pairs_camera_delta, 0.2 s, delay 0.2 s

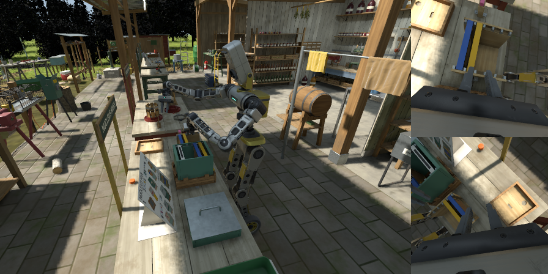R -323 -202 1584, -11 99 -2, -96 -10 25, 32. L -114 -26 1502, -13 48 87, 97 -13 21, 26. Base. Camera 901, -1 -89 -46

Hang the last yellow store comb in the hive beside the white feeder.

R: position x=+0 y=+0 z=+0 rotation rx=-0.1 ry=+0.0 rz=+0.0 | L: position x=-37 y=+8 z=+81 rotation rx=+0.5 ry=-0.5 rz=+0.1 | base forward=+0 left=+0 turn_left=+0.0
